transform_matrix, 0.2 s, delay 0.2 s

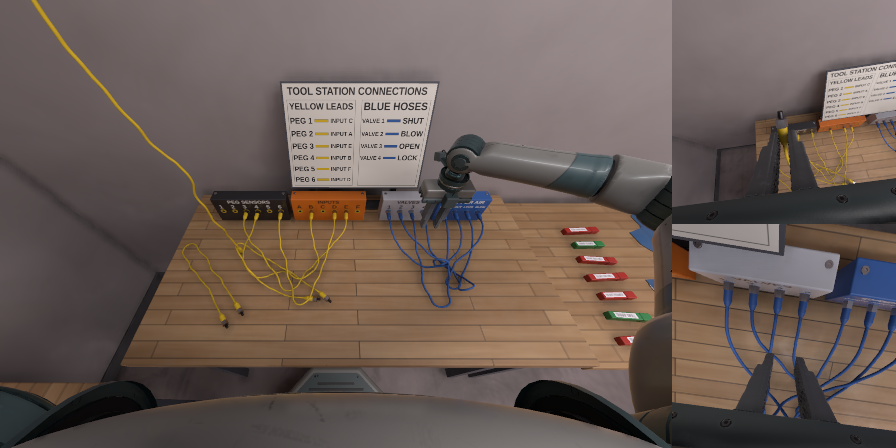R 585 -298 117, 0 0 -100, 0 -100 0, 30. L 507 335 710, 57 0 -82, 0 -100 0, 12. Base. Head 0 52. Camera 131 0 701, 61 0 -79, 0 -100 0
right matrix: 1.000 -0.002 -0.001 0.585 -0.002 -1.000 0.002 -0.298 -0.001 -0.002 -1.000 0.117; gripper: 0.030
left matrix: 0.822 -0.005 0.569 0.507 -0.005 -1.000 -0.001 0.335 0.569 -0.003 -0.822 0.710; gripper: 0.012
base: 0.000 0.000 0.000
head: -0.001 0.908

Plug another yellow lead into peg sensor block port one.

right matrix: 1.000 -0.003 -0.001 0.584 -0.003 -1.000 0.000 -0.297 -0.001 0.000 -1.000 0.118
left matrix: 0.822 -0.005 0.569 0.506 -0.006 -1.000 -0.001 0.337 0.569 -0.003 -0.822 0.711; gripper: 0.000
base: -0.012 0.114 0.000
